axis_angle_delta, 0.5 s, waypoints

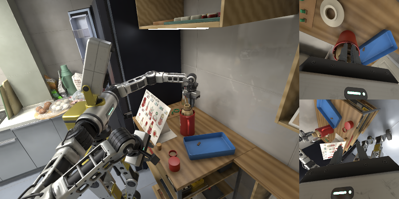R 343 -240 1167, 21 55 -81, -29 -76 -59, 42. L 581 333 1042, 0 0 -100, 72 -70 0, 12. Base. Camera 453 -672 1630, -16 88 -46, 99 11 -12

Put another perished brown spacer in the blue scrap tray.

right position: 0.0 0.0 0.0
left position: 2.3 -2.8 4.0; rotation: 0.71 -0.67 0.22 12.0; gripper: 0.0
base: 0.0 0.0 0.0
